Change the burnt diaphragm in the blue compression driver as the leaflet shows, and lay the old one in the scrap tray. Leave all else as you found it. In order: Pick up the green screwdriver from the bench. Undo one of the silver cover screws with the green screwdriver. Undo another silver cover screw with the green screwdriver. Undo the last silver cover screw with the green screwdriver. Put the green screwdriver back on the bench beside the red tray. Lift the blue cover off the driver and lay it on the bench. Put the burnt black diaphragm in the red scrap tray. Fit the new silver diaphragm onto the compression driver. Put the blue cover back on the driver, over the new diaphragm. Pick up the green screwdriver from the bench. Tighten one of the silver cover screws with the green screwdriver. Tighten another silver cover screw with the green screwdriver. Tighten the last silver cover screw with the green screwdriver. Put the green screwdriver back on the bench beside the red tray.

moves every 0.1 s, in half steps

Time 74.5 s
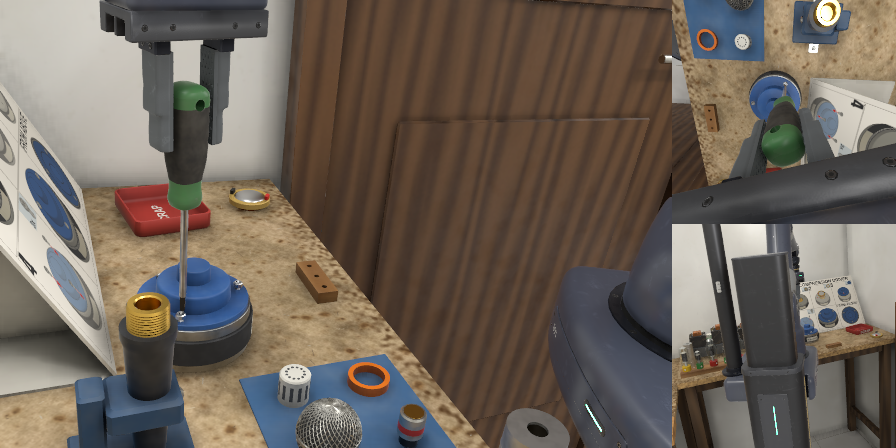C525 R479542373500600500423500436033e554447372

R496486501500584500500
R487490501500600500500
R482492503500606500500
R478492504500604500500
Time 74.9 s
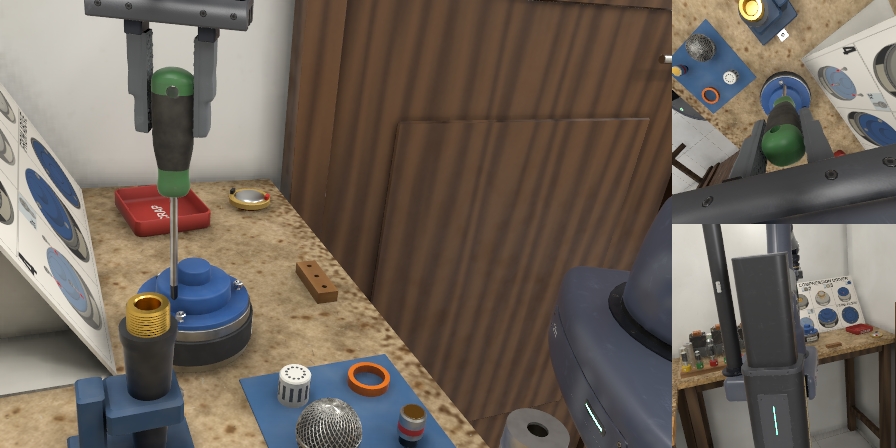C525 R475540373500600500400500508033e553447372

R476492510501606502500
R476494516501604502500
R476496520500606500500
R477496524500606500500
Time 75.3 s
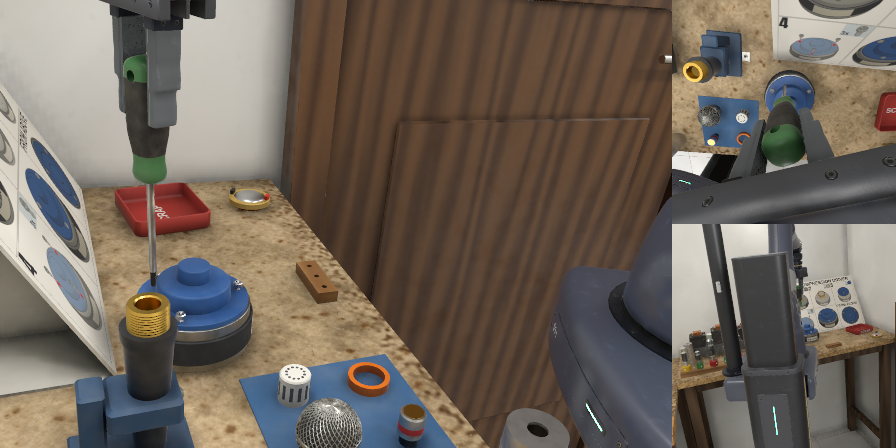C525 R470539377500600500436500577033e548449373

R483496528500604500500
R489496532501606502500
R492498533501604502500
R498498533501606502500
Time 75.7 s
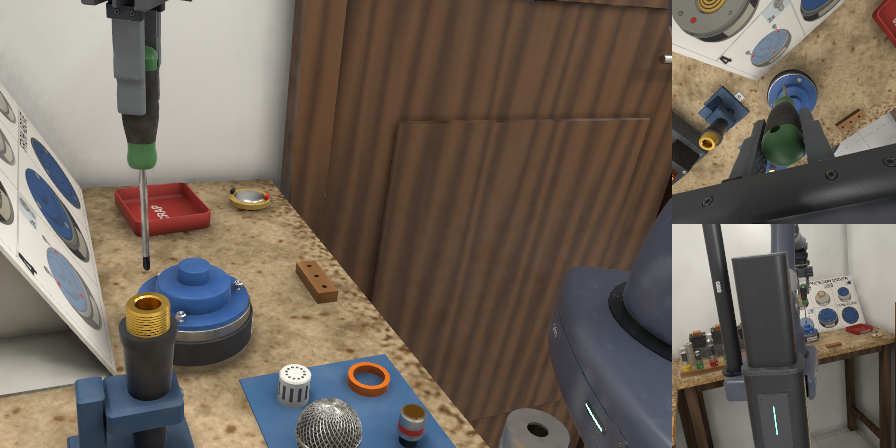C525 R467539384500600500511500599033e546451376

R504498531500606500500
R507498527500606500500
R507498523500606500500
R509500516501606502500
